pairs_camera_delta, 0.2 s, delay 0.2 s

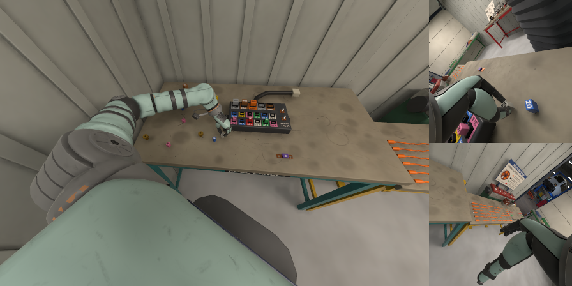R 588 153 119, 3 55 83, 87 -43 26, 81, tips 13 -10 103, 18 89 104, 3 90 105. L 42 -43 678, 2 55 83, -85 -43 31, 2, tips 13 -27 104, 14 -47 105, 6 -37 60. Base. Camera 575, -2 -55 -83

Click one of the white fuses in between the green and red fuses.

R: position x=+0 y=+0 z=+0 rotation rx=+0.1 ry=+0.0 rz=+0.0 | L: position x=+0 y=-23 z=-35 rotation rx=-0.2 ry=-4.6 rz=-6.7 grip=-2 thumb thumb_x=+1 thumb_y=-13 thumb_z=-4 index index_x=+2 index_y=+11 index_z=-5 middle middle_x=+0 middle_y=+0 middle_z=-4 | base forward=+0 left=+0 turn_left=+0.0
